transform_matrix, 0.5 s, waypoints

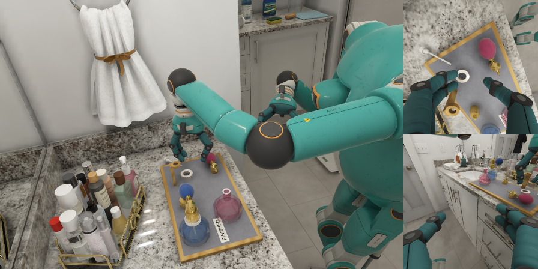R 296 30 76, 16 94 -30, 99 -16 1, 91, tips 0 -55 145, 12 54 147, -12 54 147. L 546 163 77, 0 0 -100, -99 16 0, 46, tips 0 32 146, 12 -31 147, -12 -31 147. Base. Camera 352 873 633, 18 -81 -55, -98 -15 -10
right matrix: 0.037 0.986 0.160 0.296 0.302 -0.164 0.939 0.030 0.952 0.014 -0.304 0.076; gripper: 0.091; thumb: 0.000 -0.055 0.145; index: 0.012 0.054 0.147; middle: -0.012 0.054 0.147
left matrix: -0.161 -0.987 -0.004 0.546 -0.987 0.161 0.001 0.163 0.000 0.004 -1.000 0.077; gripper: 0.046; thumb: 0.000 0.032 0.146; index: 0.012 -0.031 0.147; middle: -0.012 -0.031 0.147
base: 0.000 0.000 0.000

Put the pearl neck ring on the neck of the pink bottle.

right matrix: 0.037 0.986 0.160 0.296 0.302 -0.164 0.939 0.030 0.953 0.013 -0.304 0.076; gripper: 0.092
left matrix: -0.009 -1.000 0.000 0.569 -1.000 0.009 -0.001 0.174 0.001 0.000 -1.000 0.058
base: 0.000 0.000 0.001
